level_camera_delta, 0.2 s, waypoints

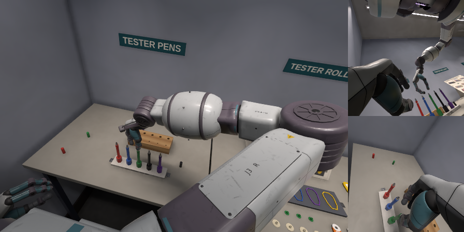R -126 579 541, 6 99 -9, -54 11 84, 25, tips 21 35 153, 34 81 154, 9 81 154. L -417 633 323, 74 26 62, -20 96 -17, 30, tips 22 -33 154, 30 -83 155, 6 -84 154. Base. Camera 1598, 5 60 80, 100 -8 0

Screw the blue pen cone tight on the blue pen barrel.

R493493503499439501500t500500500i500500500m500499500 L500499500500500500501t500500500i500500500m500500500 B500499500
